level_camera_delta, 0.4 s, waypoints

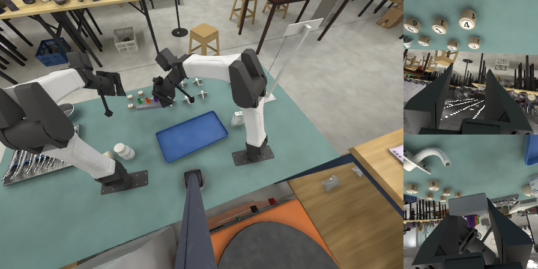R -188 524 458, -71 70 -8, 12 1 -99, 50. L -429 523 506, 6 75 66, -100 3 6, 56. Camera 626, 0 89 46, 100 0 0

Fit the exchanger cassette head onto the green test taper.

R609450534501509502490 L631535583501536501500
